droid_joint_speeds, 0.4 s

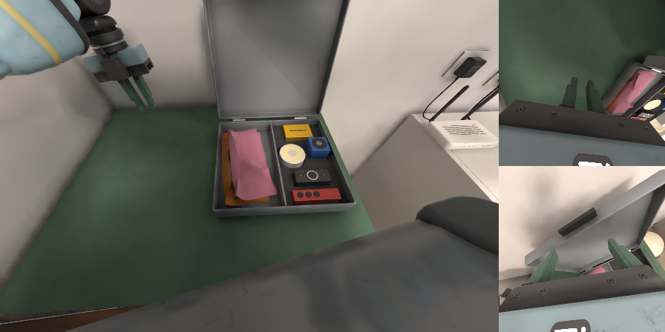R joints 152 29 -89 79 77 -91 -102, 671 -198 349, 61 -14 -78, -44 -88 -19, 94. L joints 133 9 -94 38 106 -100 -157, 662 134 142, -14 -10 -99, -12 -99 11, 18. Torso joints 304. Base. Camera 215 -19 414, 56 -15 -81, -27 -96 0

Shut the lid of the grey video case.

[0.04, -0.06, -0.01, -0.29, -0.06, 0.13, -0.86, 0.11, 0.00, 0.00, 0.00, 0.00, 0.00, 0.00, 0.00, 0.84, 0.000, 0.000, 0.000, 0.000]
